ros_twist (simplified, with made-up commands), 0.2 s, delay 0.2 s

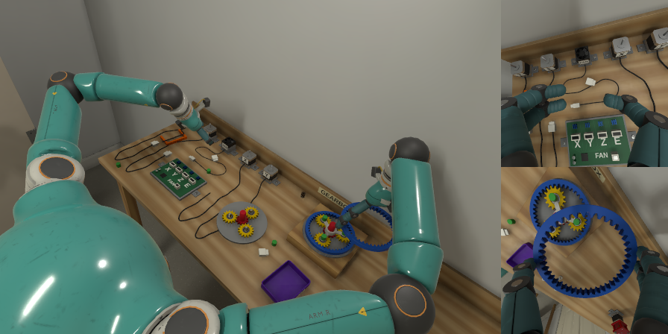R 601 -314 173, 0 -1 -100, 74 -67 1, 126, tips 0 -80 143, 12 80 143, -12 80 143. L 557 274 144, 55 4 -83, -19 -97 -18, 49, tips 0 34 130, 12 -32 131, -12 -32 131. Base. Camera 11 -365 782, 58 45 -68, 67 -73 9

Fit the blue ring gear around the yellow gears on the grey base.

right_twist: {linear: {x: -0.188, y: 0.462, z: 0.004}, angular: {x: -0.01, y: 0.01, z: 0.24}}
right_gripper: {position: 0.126}
right_thumb: {thumb_x: 0.000, thumb_y: 0.000, thumb_z: 0.000}
right_index: {index_x: 0.000, index_y: 0.000, index_z: 0.000}
right_middle: {middle_x: 0.000, middle_y: 0.000, middle_z: 0.000}
left_twist: {linear: {x: 0.000, y: 0.000, z: 0.000}, angular: {x: 0.00, y: 0.00, z: 0.00}}
left_gripper: {position: 0.050}
left_thumb: {thumb_x: 0.000, thumb_y: 0.000, thumb_z: 0.000}
left_index: {index_x: 0.000, index_y: 0.000, index_z: 0.000}
left_middle: {middle_x: 0.000, middle_y: 0.000, middle_z: 0.000}
cmd_vel: {linear: {x: 0.000, y: 0.000}, angular: {z: 0.00}}
